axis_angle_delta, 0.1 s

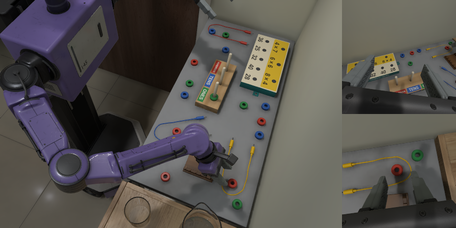R 676 -174 81, 55 3 -83, 4 -100 0, 48. L 481 302 334, 84 -25 -48, -38 -91 -18, 94. Camera 629 -547 974, -19 49 -85, 93 38 1

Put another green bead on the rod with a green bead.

right position: 4.9 -3.9 -1.6; rotation: -0.05 -0.12 -0.99 5.5
left position: 0.0 0.0 0.0
